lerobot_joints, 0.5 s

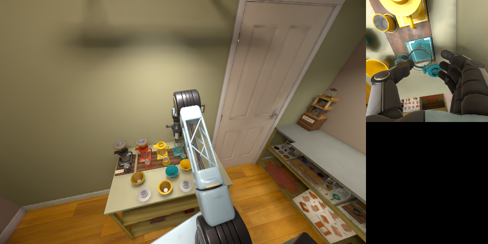R joints 12 52 -4 80 6 47 12, 830 -195 187, 2 1 -100, 87 -50 1, 63, tips 0 -44 176, 30 41 178, 0 42 178, -30 42 178. Torso joints 631. Base. Camera 18 162 999, 73 -38 -58, -46 -89 0
{"j1.pos": 11.9, "j2.pos": 52.2, "j3.pos": -4.1, "j4.pos": 80.4, "j5.pos": 5.6, "j6.pos": 46.6, "j7.pos": 11.7, "grip.pos": 41, "thumb_x.pos": 0.0, "thumb_y.pos": -44.4, "thumb_z.pos": 175.9, "index_x.pos": 30.3, "index_y.pos": 41.1, "index_z.pos": 178.4, "middle_x.pos": 0.0, "middle_y.pos": 42.1, "middle_z.pos": 178.2, "ring_x.pos": -30.3, "ring_y.pos": 41.9, "ring_z.pos": 178.4, "t1.pos": 630.8, "forward.pos": 0.0, "left.pos": 0.0, "turn_left.pos": 0.0}

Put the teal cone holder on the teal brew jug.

{"j1.pos": 21.3, "j2.pos": 57.3, "j3.pos": -2.0, "j4.pos": 74.3, "j5.pos": 3.2, "j6.pos": 47.9, "j7.pos": -2.4, "grip.pos": 41, "thumb_x.pos": 0.0, "thumb_y.pos": -44.2, "thumb_z.pos": 175.4, "index_x.pos": 30.3, "index_y.pos": 41.0, "index_z.pos": 178.5, "middle_x.pos": 0.0, "middle_y.pos": 41.9, "middle_z.pos": 178.1, "ring_x.pos": -30.3, "ring_y.pos": 41.8, "ring_z.pos": 178.4, "t1.pos": 630.7, "forward.pos": 0.1, "left.pos": 0.0, "turn_left.pos": 0.0}
